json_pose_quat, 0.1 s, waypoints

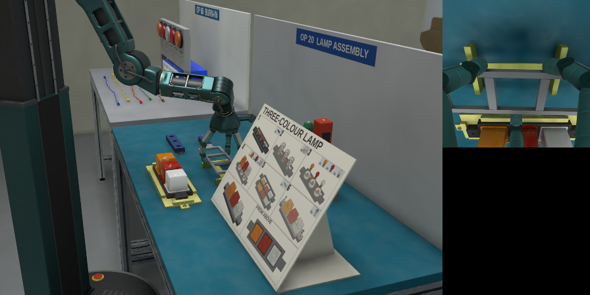R 466 127 61, 0 1 -100, 9 -100 -1, 88, tips 0 -49 152, 39 23 152, -55 32 152. Base. Camera 839 -1210 608, -26 90 -35, 96 28 1
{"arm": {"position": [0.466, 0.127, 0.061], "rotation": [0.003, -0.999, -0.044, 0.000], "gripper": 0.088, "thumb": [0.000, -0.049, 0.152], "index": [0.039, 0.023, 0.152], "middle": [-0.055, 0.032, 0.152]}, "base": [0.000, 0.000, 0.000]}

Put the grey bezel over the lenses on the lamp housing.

{"arm": {"position": [0.424, 0.090, 0.091], "rotation": [0.004, -0.999, -0.040, 0.000], "gripper": 0.077, "thumb": [0.000, -0.054, 0.152], "index": [0.042, 0.024, 0.152], "middle": [-0.045, 0.026, 0.152]}}
